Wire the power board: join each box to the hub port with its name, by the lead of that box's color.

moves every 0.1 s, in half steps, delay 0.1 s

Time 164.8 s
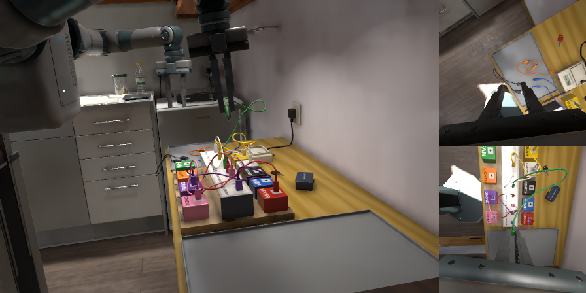C515 R500530446509600501600491503011e506452362 L456547586499600500598501481045e377480617

R374496582543504505500
R392508600544504504500
R418524619544504504500
R442536633544504504500
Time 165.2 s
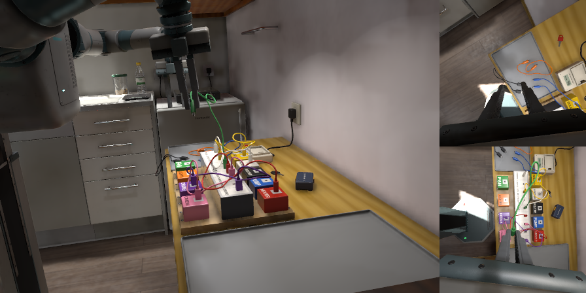C515 R480529459508597523600492498011e507453366 L456547586499600500598501481045e377480617

R463546641543504505500
R473550642541504503500e527606589
R480552642540504504500e521612585
R483552643539504502500e514624582 Le503500501
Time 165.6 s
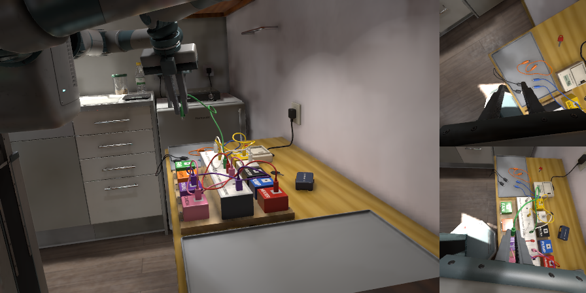C515 R472535480507590544600495494011e513466379 L456547586499600500598501481045e377480617

R484556640539502502500e507636575
R487564634537502503500
R489582614532502502500
R491604587524502502500
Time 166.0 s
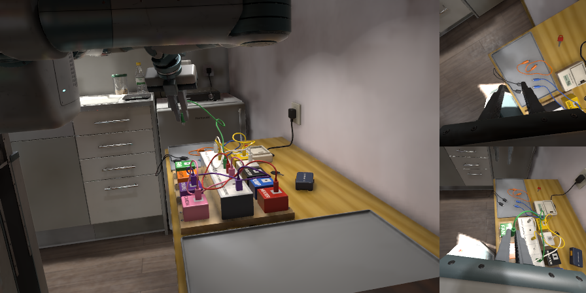C515 R470544503506579561600499492011e514485392 L456547586500600500598500481045e377480617

R492624553516502500500
R495634526e469632500
R496624509e472606491
R498604501e475580489
